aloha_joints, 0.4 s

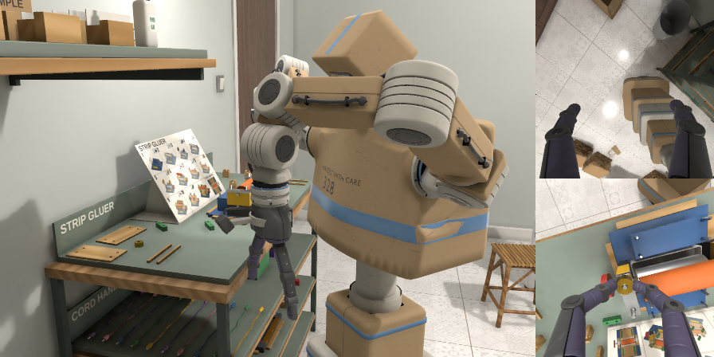R joints 23 132 -94 79 -26 49 36, -35 -739 941, 0 0 -100, 86 51 0, 20, tips 0 -18 145, 0 18 146. L joints 125 27 -106 101 -84 29 -109, 391 220 995, 0 0 -100, 0 -100 0, 126, tips 0 75 146, 0 -74 147. Torso joints 443. Base. Camera 689 853 1354, -41 -88 -24, -91 42 -1
[2.185, 0.465, -1.856, 1.757, -1.464, 0.500, -1.895, 1.00, 0.000, 0.075, 0.146, 0.000, -0.074, 0.147, 0.396, 2.312, -1.649, 1.387, -0.460, 0.852, 0.626, 0.16, 0.000, -0.018, 0.145, 0.000, 0.018, 0.146, 0.443, 0.000, 0.000, 0.000]

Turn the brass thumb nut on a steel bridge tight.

[2.184, 0.464, -1.857, 1.755, -1.464, 0.500, -1.897, 1.00, 0.000, 0.075, 0.146, 0.000, -0.074, 0.147, 0.564, 2.281, -1.544, 1.315, -0.824, 0.790, 1.393, 0.04, 0.000, -0.010, 0.143, 0.000, 0.005, 0.141, 0.443, 0.000, 0.000, 0.000]
